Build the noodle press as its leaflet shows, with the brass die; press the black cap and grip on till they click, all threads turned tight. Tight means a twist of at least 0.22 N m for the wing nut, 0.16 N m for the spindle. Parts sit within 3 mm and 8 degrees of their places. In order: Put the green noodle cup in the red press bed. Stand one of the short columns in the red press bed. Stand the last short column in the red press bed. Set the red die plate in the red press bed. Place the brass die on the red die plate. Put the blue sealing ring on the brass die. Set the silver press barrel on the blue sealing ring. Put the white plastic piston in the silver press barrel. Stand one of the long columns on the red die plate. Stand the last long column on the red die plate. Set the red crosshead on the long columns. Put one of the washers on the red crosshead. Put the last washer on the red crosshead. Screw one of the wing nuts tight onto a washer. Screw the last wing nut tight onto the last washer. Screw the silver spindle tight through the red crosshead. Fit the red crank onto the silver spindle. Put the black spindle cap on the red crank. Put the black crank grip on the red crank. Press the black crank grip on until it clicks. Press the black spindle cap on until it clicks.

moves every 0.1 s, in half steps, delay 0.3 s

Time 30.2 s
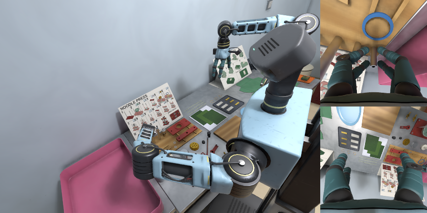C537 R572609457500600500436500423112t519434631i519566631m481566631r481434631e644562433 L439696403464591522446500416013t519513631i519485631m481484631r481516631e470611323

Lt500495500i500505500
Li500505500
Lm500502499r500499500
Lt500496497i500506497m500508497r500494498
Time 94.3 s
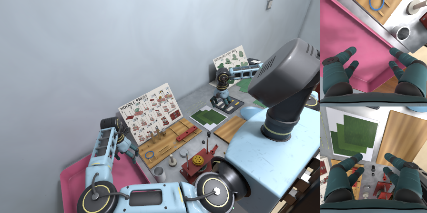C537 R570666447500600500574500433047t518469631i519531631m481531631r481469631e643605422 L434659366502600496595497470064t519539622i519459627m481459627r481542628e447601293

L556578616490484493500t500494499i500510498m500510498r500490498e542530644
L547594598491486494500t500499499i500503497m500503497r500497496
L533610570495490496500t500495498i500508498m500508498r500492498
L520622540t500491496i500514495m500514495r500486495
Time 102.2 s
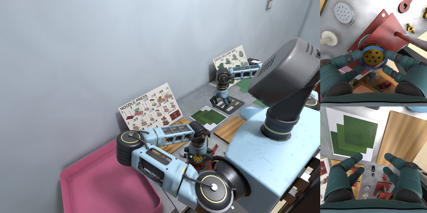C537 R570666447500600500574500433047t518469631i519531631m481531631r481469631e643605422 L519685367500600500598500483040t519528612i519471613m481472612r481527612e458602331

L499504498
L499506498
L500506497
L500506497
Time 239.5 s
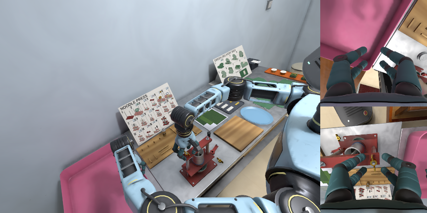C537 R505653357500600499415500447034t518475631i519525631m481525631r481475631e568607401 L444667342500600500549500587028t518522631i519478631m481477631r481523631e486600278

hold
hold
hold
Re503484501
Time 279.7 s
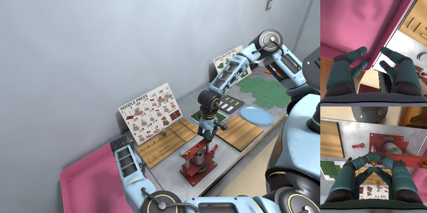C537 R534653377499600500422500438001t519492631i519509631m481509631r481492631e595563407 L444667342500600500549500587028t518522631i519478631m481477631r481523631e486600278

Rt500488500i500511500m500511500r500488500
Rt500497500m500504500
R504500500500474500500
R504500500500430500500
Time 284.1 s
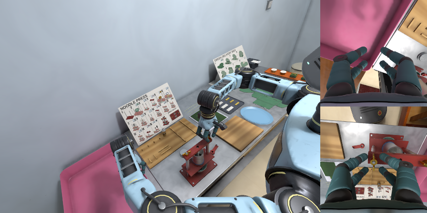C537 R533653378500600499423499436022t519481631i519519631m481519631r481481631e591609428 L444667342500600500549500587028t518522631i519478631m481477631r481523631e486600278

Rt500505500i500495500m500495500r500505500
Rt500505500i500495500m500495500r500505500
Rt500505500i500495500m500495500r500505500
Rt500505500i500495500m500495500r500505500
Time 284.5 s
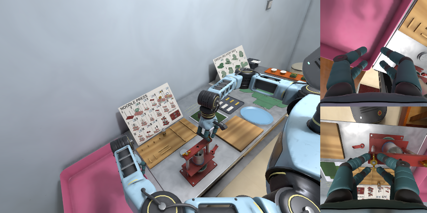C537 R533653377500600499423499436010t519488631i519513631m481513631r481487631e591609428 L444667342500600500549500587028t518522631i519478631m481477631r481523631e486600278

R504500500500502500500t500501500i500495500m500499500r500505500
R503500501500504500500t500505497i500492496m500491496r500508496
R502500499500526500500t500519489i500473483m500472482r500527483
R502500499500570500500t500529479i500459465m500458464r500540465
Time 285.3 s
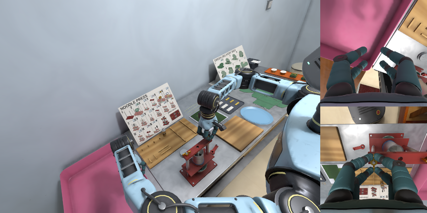C537 R533653378500600499411500455000t519494630i519507630m481507630r481494630e590609428 L444667342500600500549500587028t518522631i519478631m481477631r481523631e486600278

R502498499500646500500
R500498500500646500500
R500498500500646500500
R500498500500644500500
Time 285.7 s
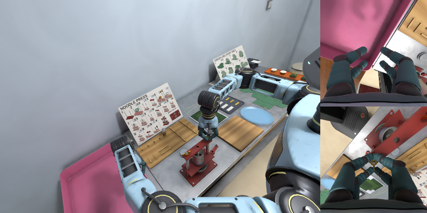C537 R534653377500600500406500534000t519494630i519507630m481507630r481494630e591609428 L445666342500600500549500587028t518522631i519478631m481477631r481523631e486600278

R501498502500644500500
R501498502500644500500
R501498502502646499500
R501498502502646499500
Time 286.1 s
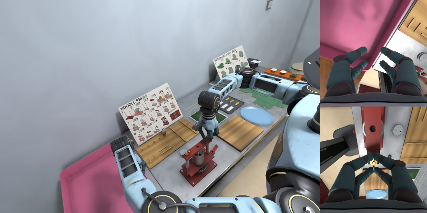C537 R534653377500600500462500592000t519494630i519507630m481507630r481494630e590608427 L445666342500600500549500587028t518522631i519478631m481477631r481523631e486600278

R501498502500646500500
R502498504501646502500
R502498504501646502500
R502498504502644499500e499486498
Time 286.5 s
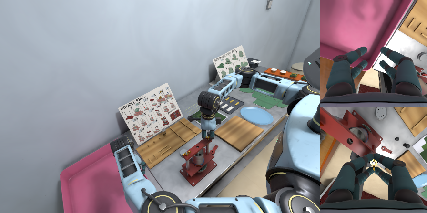C537 R534653377501600500543499590000t519494630i519507630m481507630r481494630e590608427 L444667342500600500549500587028t518522631i519478631m481477631r481523631e486600278

R502498504500644500500
R502498504500644500500
R502498504500646500500
R503498503500646500500
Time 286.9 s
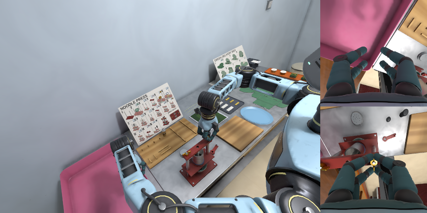C537 R533653377500600500596500529000t519494630i519507630m481507630r481494630e590606427 L444667342500600500549500587028t518522631i519478631m481477631r481523631e486600278

R503498503500646500500
R503498503500646500500
R503498503500646500500
R505498502500644500500
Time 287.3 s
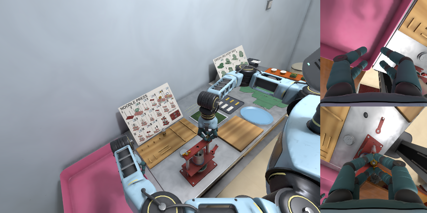C537 R533653377500600500586500448000t519494630i519507630m481507630r481494630e591605427 L444667342500600500549500587028t518522631i519478631m481477631r481523631e486600278

R505498502500644500500t500530478
R505498502500644500500
R504498500500628500500
R504498500500594500500
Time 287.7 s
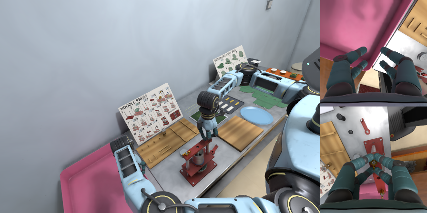C537 R533653377500600500519500402000t519494630i519507630m481507630r481494630e591604428 L444667342500600500549500587028t518522631i519478631m481477631r481523631e486600278

R504498500500560500500
R504498494500536500500e498472494
R506500489499526498500e506384474
R505498496500528500500e516328450
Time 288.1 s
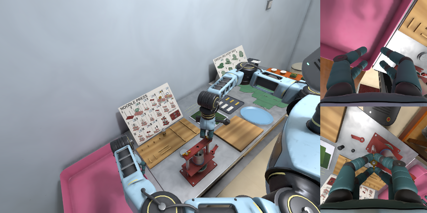C537 R533653377500600500453500412000t519494630i519507630m481507630r481494630e591603428 L444667342500600500549500587028t518522631i519478631m481477631r481523631e486600278

R504498500500532500500e520332438
R504498498500532500500e515370433
R504498500500532500500e509398429
R504498500500530500500e506412426
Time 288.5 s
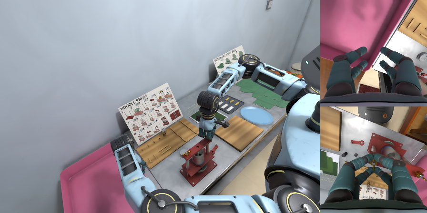C537 R533653377500600499438500421000t518494630i519507630m481507630r481494630e593581422 L444667343500600500549500587028t518522631i519478631m481477631r481523631e486600278

R503496501500526500500t500517490i500474483m500474483r500526483e504434436
R503496501501518502500t500499500i500499500m500499500r500499500
Rt500498500i500502500m500502500r500498500
R503498501500504500500t500497500i500504500m500504500r500496500
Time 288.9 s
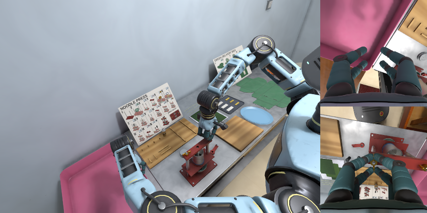C537 R533653377500600500425500434000t518494630i519507630m481507630r481494630e595566410 L444667342500600500549500587028t518522631i519478631m481477631r481523631e486600278

R503498501500502500500t500490500i500511500m500510500r500489500
Rt500482500i500517500m500517499r500483500
Rt500486500i500514500m500513500r500486500
Rt500493500i500508500
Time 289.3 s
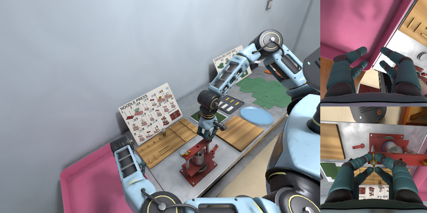C537 R533653377500600500421500439004t518490630i519510631m481511631r481491631e595563408 L445666342500600500549500587028t518522631i519478631m481477631r481523631e486600278

R504500500500492500500r500497500
R504500500500452500500
R504500500500408500500
R503500501500374500500
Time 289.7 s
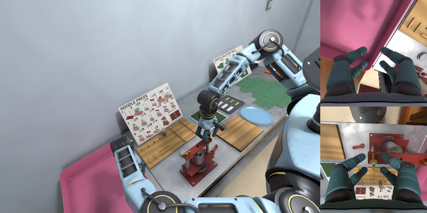C537 R533653377500600500421500439034t518475630i519524631m481525631r481476631e595563408 L444667342500600500549500587028t518522631i519478631m481477631r481523631e486600278

R503500501500360500500
R503500501500356500500
R504498498500356500500e496534528
R504498498500356500500
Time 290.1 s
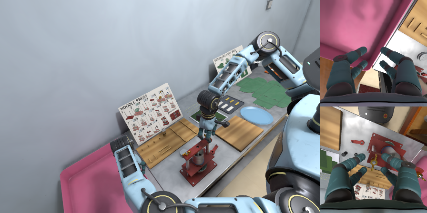C537 R533653378500600500461500408034t518475630i519525631m481525631r481475631e595568413 L444667342500600500549500587028t518522631i519478631m481477631r481523631e486600278

R504500498500356500500
R503500501500354500500
R503500501498354501500
R503500501498354501500e497532519
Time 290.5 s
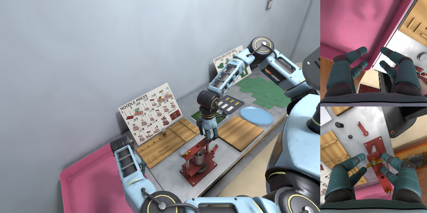C537 R533653377500600500542500409034t518475630i519525631m481525631r481475631e594574418 L444667342500600500549500587028t518522631i519478631m481477631r481523631e486600278

R503500501500356500500
R504500498501356502500
R504498498500356500500
R504498500500354500500
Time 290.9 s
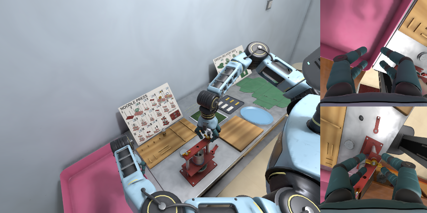C537 R533653378501600500596499471034t518475630i519525631m481525631r481475631e594580421 L444667342500600500549500587028t518522631i519478631m481477631r481523631e486600278

R503498501500354500500e496526512
R503500501498354501500
R502500499498356501500
R504500498500356500500
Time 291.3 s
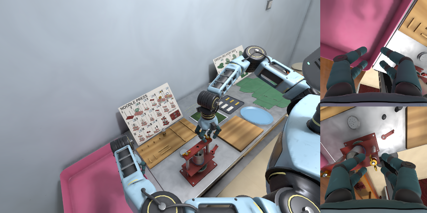C537 R534653377501600500586499552034t518475630i519525631m481525631r481475631e593585423 L444667342500600500549500587028t518522631i519478631m481477631r481523631e486600278

R504500498500356500500e499522507
R503500501500354500500
R503500501498354501500
R503498501498354501500
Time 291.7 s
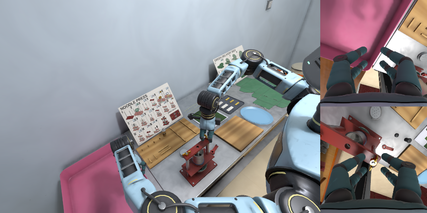C537 R533653377500600500519499598034t518475630i519525631m481525631r481475631e593589425 L444667342500600500549500587028t518522631i519478631m481477631r481523631e486600278

R503498501498356501500e498518505
R504498500500356500500
R504500500500356500500
R504500498500354500500
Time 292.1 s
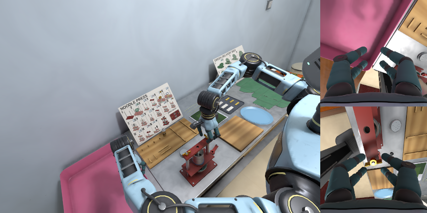C537 R533653377500600500439500580034t518475630i519525631m481525631r481475631e592592426 L444667342500600500549500587028t518522631i519478631m481477631r481523631e486600278

R503500501500354500500
R502500499500354500500e499512503
R502500499500362500500t500504500i500496500m500496500r500504500e497520503
R504498498500398500500e493546505
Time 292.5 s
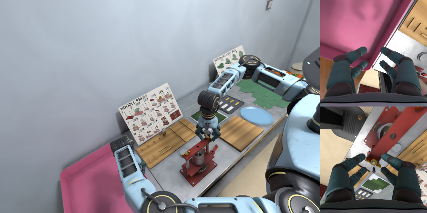C537 R534653377500600500400500508034t518475630i519525631m481525631r481475631e592595427 L444667342500600500549500587028t518522631i519478631m481477631r481523631e486600278

R504498498500442500500i500496500m500496500r500504500e492570506
R503500501t500503500i500496500m500496500r500504500e493562503
Rt500503500i500496500m500496500r500504500e496538502
Rt500503500i500496500m500496500r500504500
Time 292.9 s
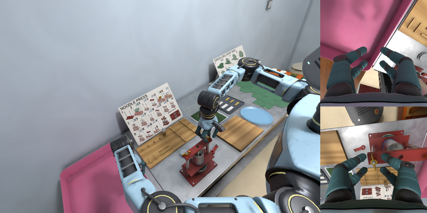C537 R534653377500600500420500440028t518478630i519522631m481522631r481478631e591602428 L444666342500600500549500587028t518522631i519478631m481477631r481523631e486600278

Rt500503500i500496500m500496500r500504500
Rt500503500i500496500m500496500r500504500
Rt500503500i500496500m500496500r500504500
Rt500503500i500496500m500496500r500504500
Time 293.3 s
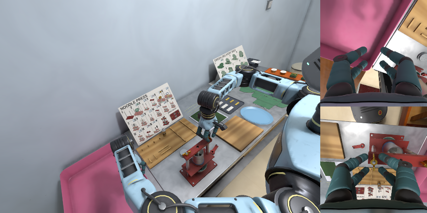C537 R533653377500600500423500436020t518482630i519517631m481518631r481483631e591606428 L444666342500600500549500587028t518522631i519478631m481477631r481523631e486600278

Rt500503500i500496500m500496500r500504500
Rt500503500i500496500m500496500r500504500
Rt500498500i500501500m500501500r500504500
Rr500504500
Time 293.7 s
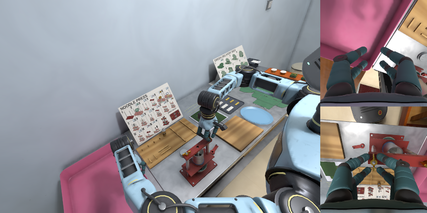C537 R533653377500600500423500437012t518485630i519513631m481513631r481487631e591606428 L444667342500600500549500587028t518522631i519478631m481477631r481523631e486600278

Rr500504500
R503498501500504500500i500501500m500501500r500499500
R502498499500506500500t500508497i500486495m500486495r500512494
Rt500520491i500470483m500469483r500528482
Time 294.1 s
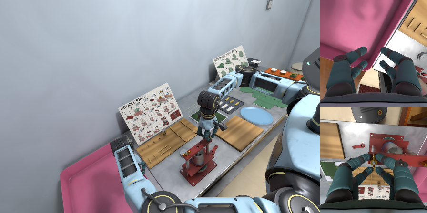C537 R533653377500600500423500437012t518484630i519513631m481513631r481491631e591606428 L444667342500600500549500587028t518522631i519478631m481477631r481523631e486600278

R502500499500510500500t500529482i500459467m500459467r500540465
R504498500500546500500t500526482i500461464m500459462r500542460
R504498500501592502500t500525483i500463465m500460463
R504498500501626502500
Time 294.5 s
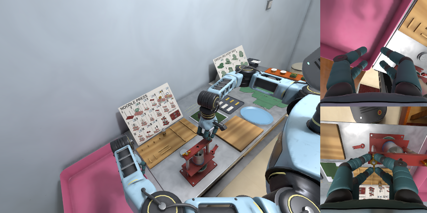C537 R533653377500600500421500439000t518491628i519505628m481508629r481494630e590606427 L444667342500600500549500587028t518522631i519478631m481477631r481523631e486600278

R504498500500640500500
R503498501498644501500
R502498499498644501500
R502498499500646500500
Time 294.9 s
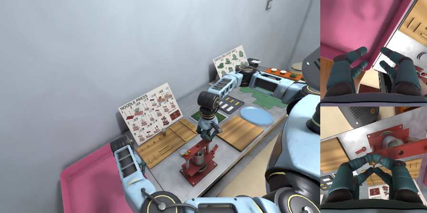C537 R533653377500600500401500485000t518492627i519505628m481507629r481495629e591606428 L444667342500600500549500587028t518522631i519478631m481477631r481523631e486600278

R502498499500646500500
R502498499500646500500
R502498499501644502500
R502498499501644502500
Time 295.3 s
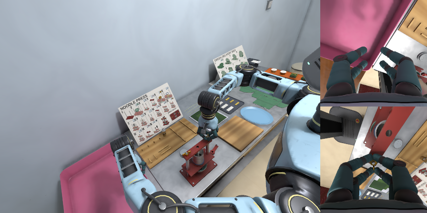C537 R533653377500600500422500563000t518492627i519505628m481507629r481495629e591605427 L445666342500600500549500587028t518522631i519478631m481477631r481523631e486600278

R502498499500644500500e503488501
R500498500500646500500
R500498500500646500500
R500498500501646502500
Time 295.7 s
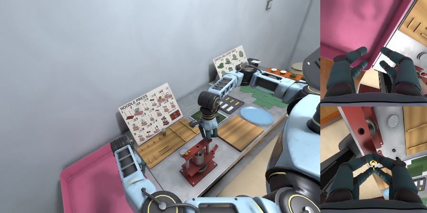C537 R534653377500600501494499600000t518492627i519505628m481507629r481495629e591604427 L445666342500600500549500587028t518522631i519478631m481477631r481523631e486600278

R501498502501644502500
R501498502500644500500
R501498502500644500500
R501498502500646500500e501482497
